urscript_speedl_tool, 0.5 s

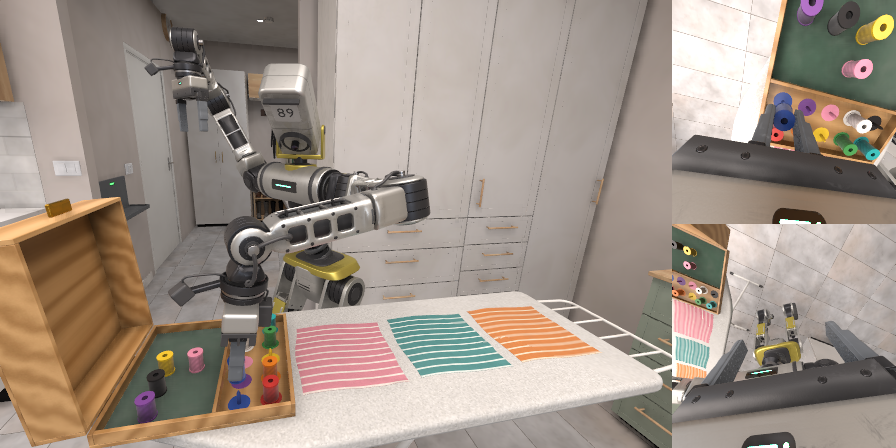R -391 -28 877, 0 100 0, -74 0 67, 110. L -150 348 412, -13 99 -3, -24 0 97, 25. Base. Camera 1310, 1 26 97, 100 -2 0

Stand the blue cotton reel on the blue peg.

speedl(in_tool([0.000, 0.000, 0.000, 0.00, 0.00, 0.00]), a=5) # right
rq_move(0) # right
speedl(in_tool([-0.004, -0.001, 0.023, 0.00, 0.00, 0.00]), a=5) # left
rq_move(208) # left
set_base([0.000, 0.000, 0.000])
